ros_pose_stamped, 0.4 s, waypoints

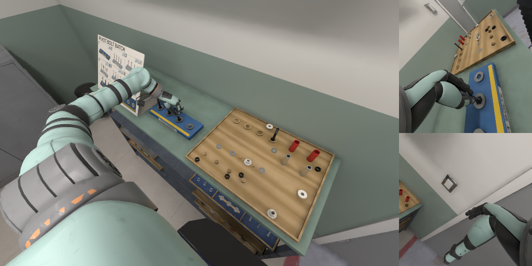R 406 -350 507, 0 0 -100, 100 0 0, 81, tips 13 -10 103, 18 89 104, 3 90 105. L 422 501 72, 8 -4 -100, -55 83 -8, 2, tips 13 -32 105, 20 -46 105, 5 -48 106. Base. Head 40 47. Camera 98 52 582, 45 44 -77, 64 -76 -6
right_pose: {position: {x: 0.4058, y: -0.3504, z: 0.5073}, orientation: {x: -0.707, y: -0.707, z: 0.001, w: 0.001}}
right_gripper: {position: 0.0806}
right_thumb: {thumb_x: 0.0126, thumb_y: -0.0104, thumb_z: 0.1033}
right_index: {index_x: 0.0178, index_y: 0.0890, index_z: 0.1043}
right_middle: {middle_x: 0.0034, middle_y: 0.0896, middle_z: 0.1053}
left_pose: {position: {x: 0.4217, y: 0.5013, z: 0.0723}, orientation: {x: -0.287, y: 0.957, z: -0.031, w: 0.034}}
left_gripper: {position: 0.0022}
left_thumb: {thumb_x: 0.0130, thumb_y: -0.0322, thumb_z: 0.1049}
left_index: {index_x: 0.0198, index_y: -0.0464, index_z: 0.1054}
left_middle: {middle_x: 0.0054, middle_y: -0.0475, middle_z: 0.1056}
base: {forward: 0.0000, left: 0.0000, turn_left: 0.000}
head: {pan: 0.701, tilt: 0.819}

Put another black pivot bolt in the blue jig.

right_pose: {position: {x: 0.4054, y: -0.3511, z: 0.5073}, orientation: {x: -0.707, y: -0.707, z: 0.000, w: 0.001}}
left_pose: {position: {x: 0.4263, y: 0.4985, z: 0.0708}, orientation: {x: -0.286, y: 0.958, z: 0.003, w: 0.005}}
left_gripper: {position: 0.0002}
left_thumb: {thumb_x: 0.0135, thumb_y: -0.0377, thumb_z: 0.1025}
left_index: {index_x: 0.0196, index_y: -0.0448, index_z: 0.1048}
left_middle: {middle_x: 0.0052, middle_y: -0.0446, middle_z: 0.1043}
base: {forward: 0.0003, left: -0.0005, turn_left: 0.000}
